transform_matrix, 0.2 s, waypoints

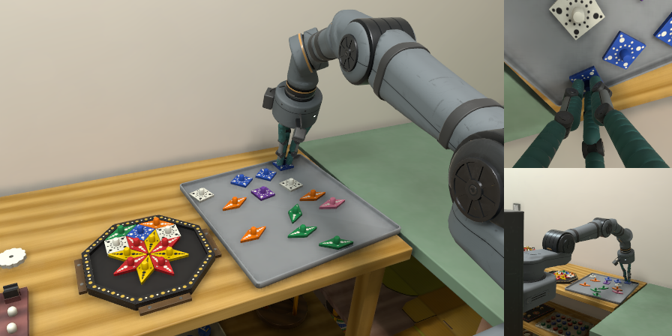R 815 -102 30, 31 -5 -95, -32 93 -15, 11. Base. Camera -10 365 535, 79 -37 -49, -41 -91 3
matrix: -0.895 -0.323 0.308 0.815 -0.353 0.934 -0.046 -0.102 -0.273 -0.150 -0.950 0.030; gripper: 0.011
base: 0.000 0.000 0.000

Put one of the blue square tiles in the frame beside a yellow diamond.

matrix: -0.895 -0.324 0.307 0.813 -0.354 0.934 -0.046 -0.099 -0.272 -0.150 -0.951 0.043; gripper: 0.008
